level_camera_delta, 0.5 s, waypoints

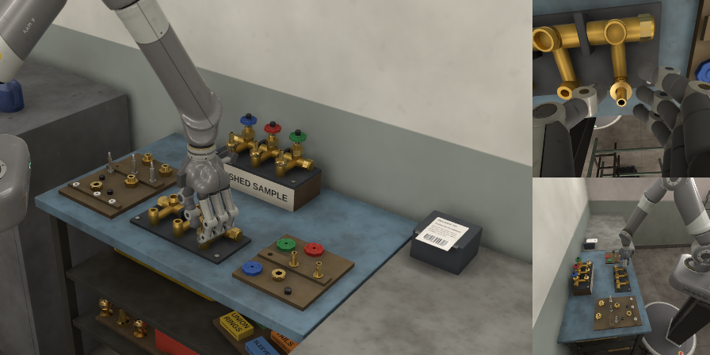R -121 846 1334, 0 100 0, 70 0 -71, 37, tips 0 -31 176, 30 29 178, 0 29 178, -30 28 178. Base. Camera 917, 1 48 88, 100 -2 0

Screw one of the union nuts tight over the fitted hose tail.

R499501500500379501499t500500500i500500500m500500500r500500500 B500500500
